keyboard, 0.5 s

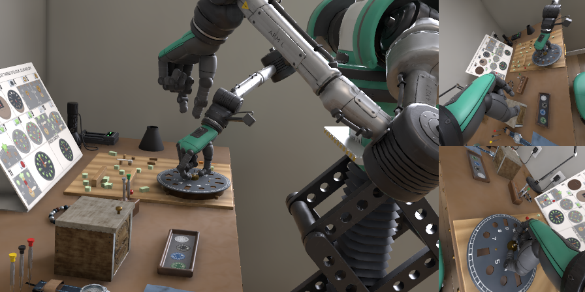R -27 392 1129, 0 100 0, -74 0 -67, 14, tips 16 27 107, 17 66 108, 7 45 63, -10 43 56, -22 42 51. L -35 144 779, 0 100 0, 59 0 -81, 13, tips 15 -27 125, 15 -67 126, 7 -44 74, -10 -40 66, -22 -39 60. Base. Camera 1206, 2 26 97, 100 -10 0

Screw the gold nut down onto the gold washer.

R> a1 r2 s1 q26 j1 z3 index 0 3 0 middle 0 -1 9 ring 0 -3 5 little 1 -2 7 L> x1
